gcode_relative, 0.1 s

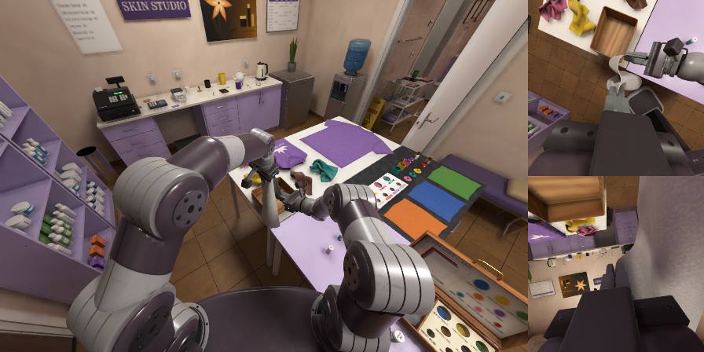R 545 -110 1090, 69 59 -41, -65 76 0, 6. L 480 -39 1279, 34 -9 -94, -71 -68 -19, 2. Base. Camera 24 -6 1750, 70 -4 -71, -6 -100 0

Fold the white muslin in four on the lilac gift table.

T1 G91 G1 X0.2 Y-2.4 Z2.9 A-0.9 B-0.3 C0.5 S0.3
T2 G91 G1 X-0.5 Y-0.6 Z0.0 A0.0 B0.0 C0.0 S0.0
